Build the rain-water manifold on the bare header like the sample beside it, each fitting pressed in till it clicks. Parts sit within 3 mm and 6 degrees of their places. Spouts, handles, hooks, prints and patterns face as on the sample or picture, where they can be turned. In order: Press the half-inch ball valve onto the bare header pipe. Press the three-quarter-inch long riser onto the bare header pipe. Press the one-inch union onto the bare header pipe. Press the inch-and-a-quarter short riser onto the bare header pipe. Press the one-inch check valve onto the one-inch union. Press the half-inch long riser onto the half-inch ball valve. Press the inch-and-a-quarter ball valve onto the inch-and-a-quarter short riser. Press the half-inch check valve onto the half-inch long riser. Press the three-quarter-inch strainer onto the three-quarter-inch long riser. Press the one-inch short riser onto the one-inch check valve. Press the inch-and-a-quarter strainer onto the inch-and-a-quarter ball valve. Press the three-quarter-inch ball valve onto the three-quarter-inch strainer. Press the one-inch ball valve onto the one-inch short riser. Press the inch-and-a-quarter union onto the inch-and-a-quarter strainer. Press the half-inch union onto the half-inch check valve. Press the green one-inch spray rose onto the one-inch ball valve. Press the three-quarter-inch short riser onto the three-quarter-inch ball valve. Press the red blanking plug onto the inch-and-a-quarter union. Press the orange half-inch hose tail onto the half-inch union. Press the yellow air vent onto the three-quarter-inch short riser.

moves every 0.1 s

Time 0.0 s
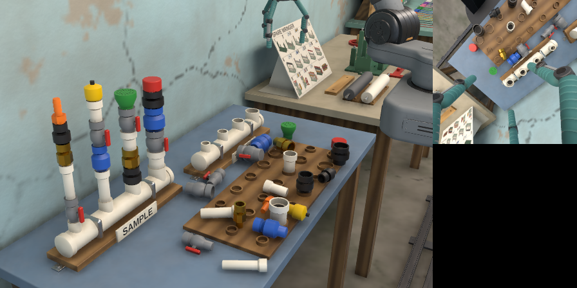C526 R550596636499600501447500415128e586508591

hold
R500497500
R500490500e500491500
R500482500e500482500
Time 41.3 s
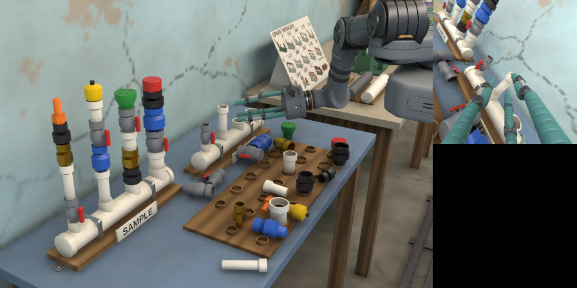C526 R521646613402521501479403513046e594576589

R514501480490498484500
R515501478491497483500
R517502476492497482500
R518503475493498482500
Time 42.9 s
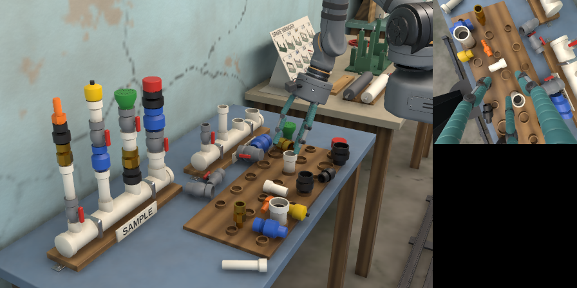C526 R554652567471595485406475521066e580525566

R518508477509492485500
R516508480510491486500
R515509483509491488500
R511511486508493490500
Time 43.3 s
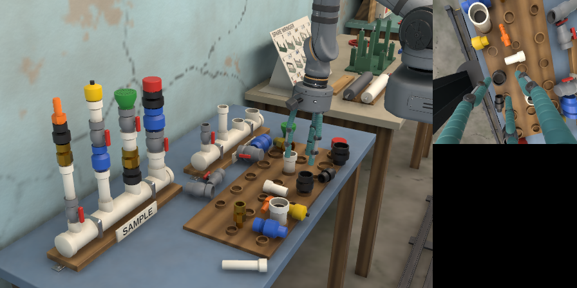C526 R561656558493600495400493507066e572524553

R506510492505495493500
R504509496503497496500
R501506499
hold
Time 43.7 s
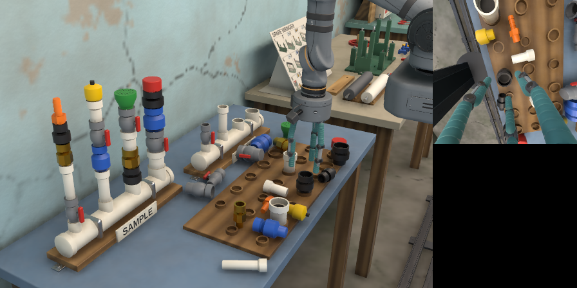C526 R563660555500600500400500502066e569527548

hold
hold
R500505500
R501512500
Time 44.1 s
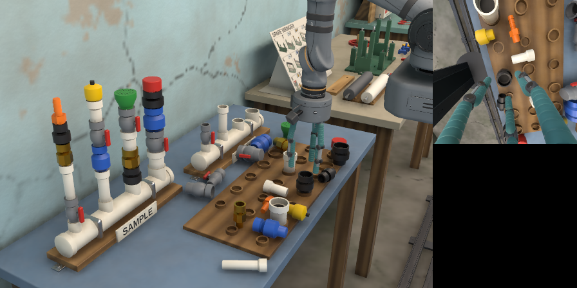C526 R563660555500600500400500502066e568528548

R501520499
R500526499
R500526499
R500522500
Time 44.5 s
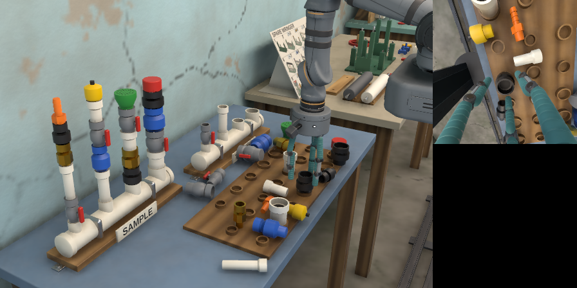C526 R563671555500600500400500502066e568538548

R500514500
R500506500501500500460
R500502500501500500460
R500502500500500500460
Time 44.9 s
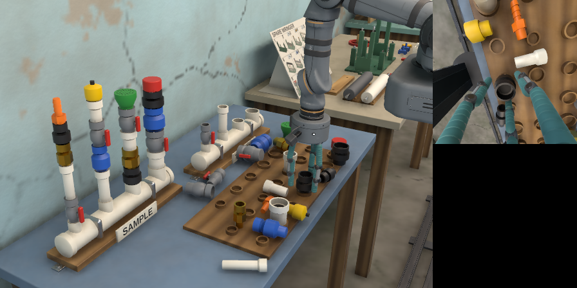C526 R563675555500600501400500502060e569542548

R500501500500500500460
R499500500500499500460
R500500500500500500490
R500500500500500500490
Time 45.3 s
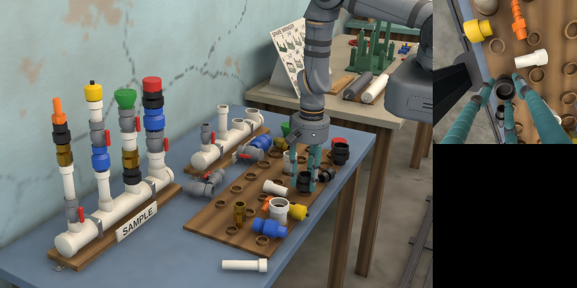C526 R563675555500600500400500502048e569543548

R500500500500500500490
R500499500
R500496500
R500490500
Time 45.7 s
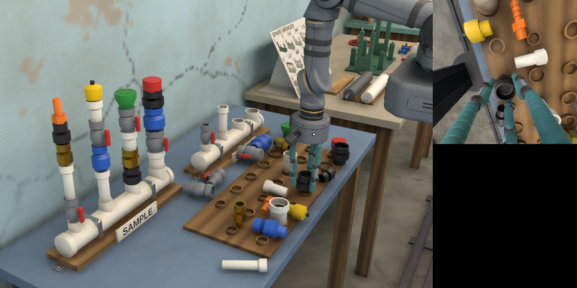C526 R563674555500600500400500502048e569542548

R500480500
R500472500
R500473500
R500479500
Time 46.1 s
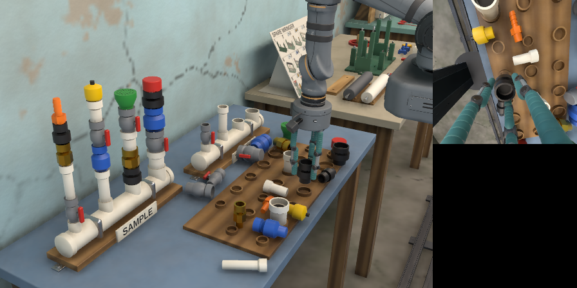C526 R563664555500600501400500502048e569532547

R500489500
hold
hold
R497498506499501502500
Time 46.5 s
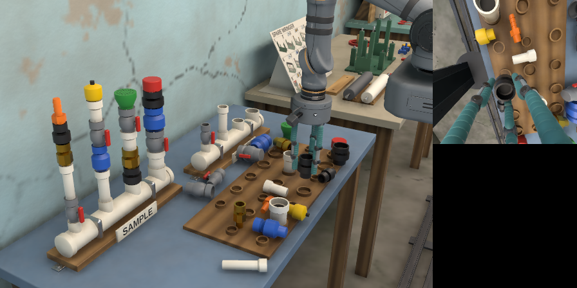C526 R563661555500600500400500502048e568529548

R493495513497501505500
R486492524495502507500
R480489534494502509500
R476488541495500510500
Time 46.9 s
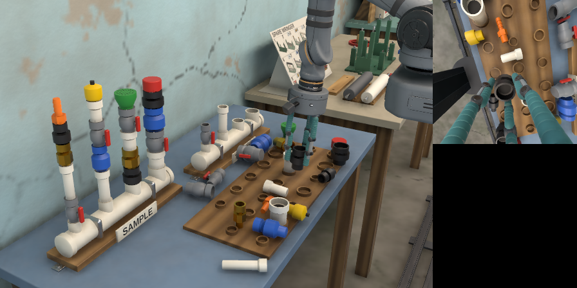C526 R558658565491599495400491504048e570526559

R475488544496498511500
R475488545498495509500
R475489545500493508500
R474491546501491506500
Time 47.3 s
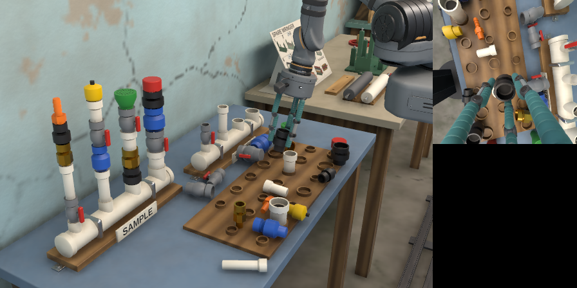C526 R548653584478597491402478498048e570525575

R475492546502489505500
R476492546502488503500
R476493546503487502500
R476494546504485500500
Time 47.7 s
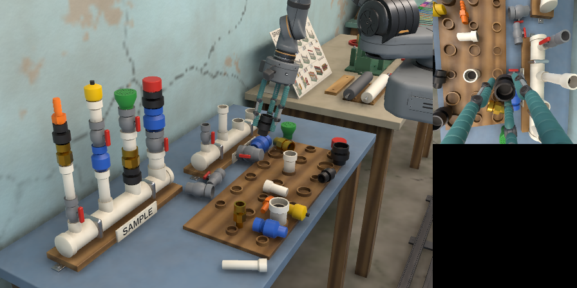C526 R538650605477597489405475479048e566525590

R476495544505484499500
R477495543506484498500
R479496541506484496500
R480497538506484495500
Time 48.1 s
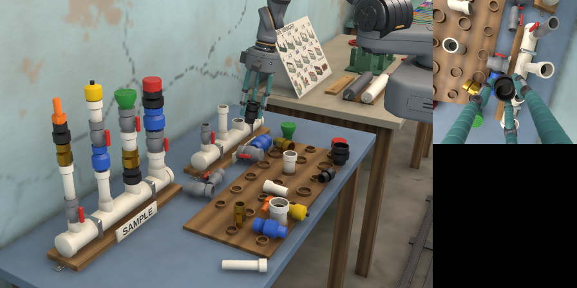C526 R528648624484598491413481455048e560529599

R482499535507485494500
R485501531507486493500
R487502527507487493500
R490507520506490495500
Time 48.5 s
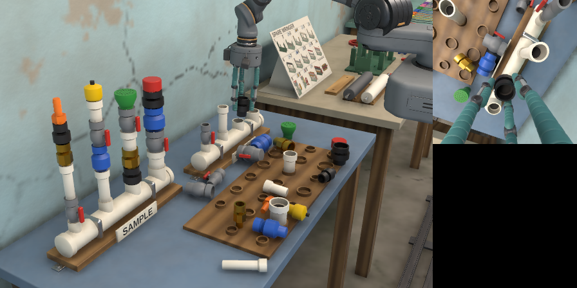C526 R522648638496600497423495436048e554539603

R493511513504493496500
R497511507
R498508502501499500500
R500504501
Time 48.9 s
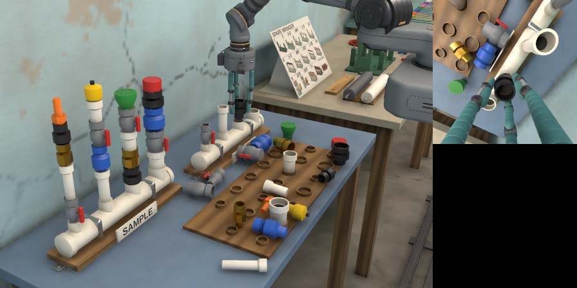C526 R520652641500600500427500432048e552546604

R500501500
hold
hold
R499501500
